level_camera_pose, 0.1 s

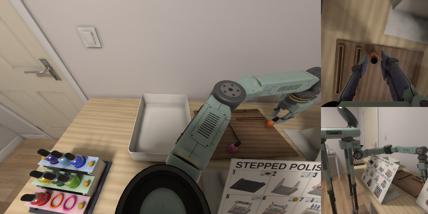R 631 454 354, 24 97 5, 17 0 -98, 31. Base. Camera 1347, 0 73 69, 100 0 0
R658613339524597505517500402031 B500500500

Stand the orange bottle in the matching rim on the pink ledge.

R658616339524597505517500402031
